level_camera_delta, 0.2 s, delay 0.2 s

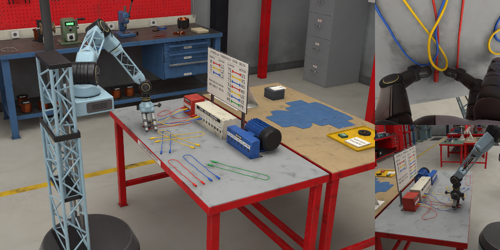R -266 1217 2972, 3 100 -8, 28 -8 -96, 25, tips 0 -25 157, 30 123 158, 0 23 160, -30 124 157. Camera 1222, 0 38 93, 100 0 0

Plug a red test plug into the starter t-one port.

R502501500500500500502t500498501i500501499m500500500
